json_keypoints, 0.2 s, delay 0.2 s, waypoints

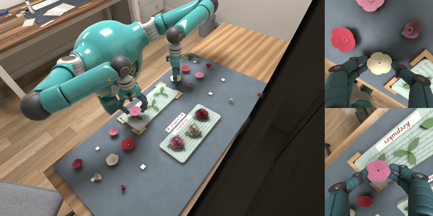R 428 -129 67, 1 1 -100, 44 90 2, 46, tips 0 -33 146, 12 31 147, -12 31 146. L 371 165 35, -2 1 -100, 70 -71 -2, 52, tips 0 36 146, 12 -33 147, -12 -33 147. Base. Camera 947 -353 715, -52 37 -77, 65 76 -7
{"right": {"points": [427.0, -130.7, 186.7, 413.6, -158.8, 66.2, 442.9, -99.2, 67.3], "thumb": [0.0, -32.5, 145.8], "index": [11.5, 31.2, 146.6], "middle": [-11.5, 30.7, 146.3]}, "left": {"points": [373.3, 164.0, 155.0, 396.3, 139.8, 34.2, 345.8, 191.1, 35.8], "thumb": [0.0, 36.2, 146.2], "index": [11.5, -33.0, 147.0], "middle": [-11.5, -32.9, 147.0]}, "base": [0.0, 0.0, 0.000]}

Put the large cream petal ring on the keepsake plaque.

{"right": {"points": [427.1, -130.7, 174.7, 414.5, -157.0, 54.2, 442.1, -101.0, 55.3], "thumb": [0.0, -30.3, 145.5], "index": [11.5, 30.5, 146.7], "middle": [-11.5, 28.7, 145.9]}, "left": {"points": [372.4, 164.5, 155.3, 389.0, 146.8, 34.8, 351.4, 185.0, 35.9], "thumb": [0.0, 31.7, 145.4], "index": [11.5, -29.0, 146.2], "middle": [-11.5, -29.1, 146.1]}, "base": [-0.1, 0.0, 0.000]}
